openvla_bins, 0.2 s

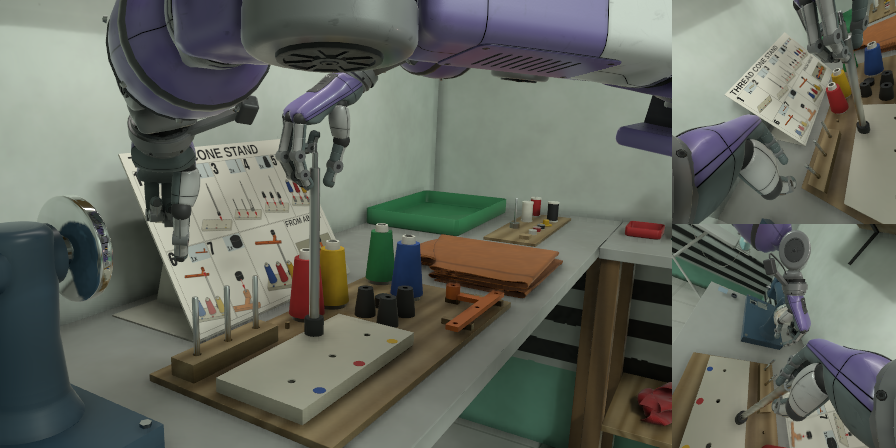R -25 -61 800, -1 97 23, -89 10 -44, 18, tips 15 31 125, 23 64 126, 6 63 125, -10 40 66. L -180 24 705, -2 98 21, 27 21 -94, 10, tips 15 -29 124, 15 -64 125, 6 -43 75, -10 -40 66. Base. Camera 360, 1 -98 -21

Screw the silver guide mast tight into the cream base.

127 128 129 129 59 112 48 128 128 128 128 128 128 128 128 128 128 128 128 128 128 128 128 128 128 27 128 128 128 128 128 128 128 128 128 128 128 128 128 128 128
